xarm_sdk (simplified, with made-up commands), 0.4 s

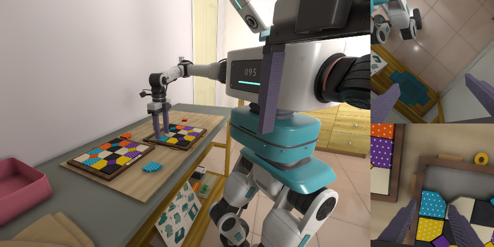R 361 -335 853, 0 0 -100, -77 -64 0, 62. L 322 300 1081, 0 0 -100, 0 100 0, 128. Base. Camera 534 411 1180, -35 -87 -34, -92 38 -4
right.set_servo_cartesian([360.5, -335.0, 853.0, 179.9, -0.1, -50.1])
right.set_gripper_position(414)
left.set_servo_cartesian([321.7, 300.0, 1081.1, -179.9, 0.0, -179.9])
left.set_gripper_position(850)
base.move(0.0, 0.0, 0.0)

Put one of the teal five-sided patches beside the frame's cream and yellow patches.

right.set_servo_cartesian([381.4, -316.7, 853.6, 186.2, 0.1, -50.1])
left.set_servo_cartesian([321.5, 300.0, 1081.2, -180.0, 0.0, -179.9])
base.move(0.1, -0.1, 0.0)
